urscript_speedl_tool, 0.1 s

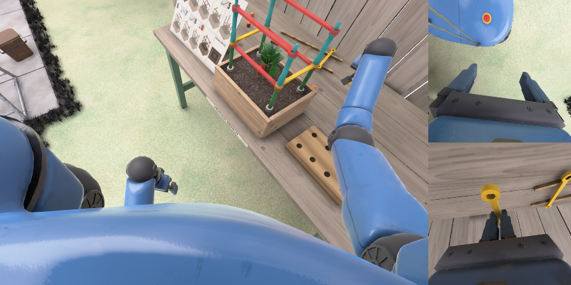R 601 562 585, 47 79 39, -65 0 76, 11. L -199 719 162, 0 100 0, -98 0 19, 94. Base. Camera 1338, 0 90 44, 100 0 0

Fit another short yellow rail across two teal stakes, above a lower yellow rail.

speedl(in_tool([-0.042, 0.004, -0.055, 0.00, 0.00, 0.00]), a=5) # right
rq_move(255) # right
speedl(in_tool([0.000, 0.000, 0.000, 0.00, 0.00, 0.00]), a=5) # left
rq_move(0) # left
set_base([0.000, 0.000, 0.00])
